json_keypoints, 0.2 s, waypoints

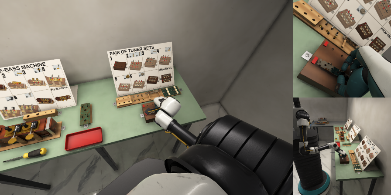R 365 -380 51, 3 -2 -100, 92 -39 4, 5, tips 18 32 107, 18 60 108, 6 45 65, -10 41 58, -22 41 52. Base. Head -38 52. Camera 49 -52 747, 49 -38 -78, -62 -79 0
{"arm": {"points": [361.3, -378.6, 170.9, 353.7, -375.7, 50.5, 376.4, -385.3, 51.4], "thumb": [17.7, 32.5, 106.5], "index": [18.1, 59.6, 108.1], "middle": [6.4, 44.7, 64.7], "ring": [-9.6, 41.5, 57.9], "little": [-21.7, 41.1, 52.3]}, "base": [0.0, 0.0, 0.000], "head": [-0.666, 0.899]}

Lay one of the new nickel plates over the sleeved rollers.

{"arm": {"points": [362.0, -378.1, 168.7, 356.6, -376.1, 48.4, 375.1, -383.7, 49.1], "thumb": [17.7, 35.6, 104.8], "index": [18.6, 56.1, 106.3], "middle": [6.4, 44.8, 64.8], "ring": [-9.8, 40.9, 58.5], "little": [-21.3, 40.7, 52.5]}, "base": [0.0, -0.1, 0.000]}
